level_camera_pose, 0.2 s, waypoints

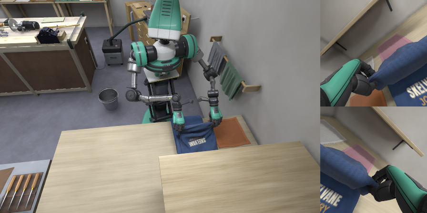R 162 944 591, 1 99 -15, 15 -15 -98, 3, tips 22 42 122, 23 62 126, 4 58 125, -12 52 122, -27 54 109. L 393 942 630, 3 99 -16, -16 16 97, 5, tips 13 -40 123, 21 -60 125, 4 -61 125, -13 -57 122, -28 -57 109. Base. Camera 1126, 2 77 64, 100 -2 0
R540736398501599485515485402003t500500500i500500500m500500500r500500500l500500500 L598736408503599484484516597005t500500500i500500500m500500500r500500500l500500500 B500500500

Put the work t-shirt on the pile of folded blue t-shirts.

R540737399501599485515485402000t497523489i497480492m501492496 L597737409502599485484515598000t505476489i499515494m501508497r501502499
